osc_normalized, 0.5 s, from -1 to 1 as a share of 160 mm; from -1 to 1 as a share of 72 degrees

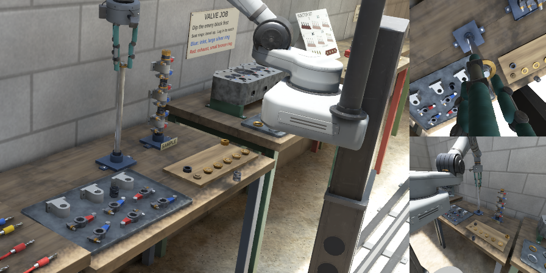R 664 -2 353, 3 -9 -100, 6 -99 10, 40. Base. Camera -172 1478 812, 31 -87 -37, -92 -38 12

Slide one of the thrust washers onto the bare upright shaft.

[0.004, 0.005, -0.226, -0.036, 0.001, 0.001, 0.40, 0.000, 0.000, 0.000]
